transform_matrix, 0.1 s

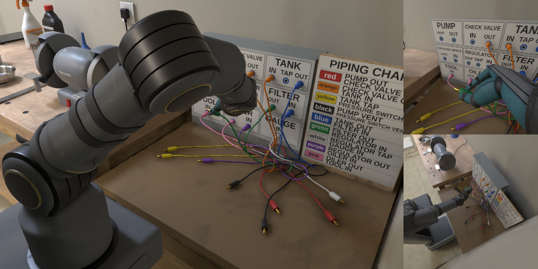R 516 11 170, 6 69 -73, 100 -5 4, 2, tips 17 28 104, 13 48 105, 6 38 53. Base. Camera -118 -407 550, 69 51 -51, 59 -81 -1
matrix: 0.006 0.998 0.061 0.516 0.727 -0.047 0.685 0.011 0.687 0.040 -0.726 0.170; gripper: 0.002; thumb: 0.017 0.028 0.104; index: 0.013 0.048 0.105; middle: 0.006 0.038 0.053
base: 0.000 0.000 0.000

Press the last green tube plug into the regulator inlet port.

matrix: 0.278 0.916 0.290 0.526 0.675 -0.401 0.619 0.022 0.684 0.024 -0.730 0.182; gripper: 0.000; thumb: 0.018 0.046 0.097; index: 0.017 0.030 0.096
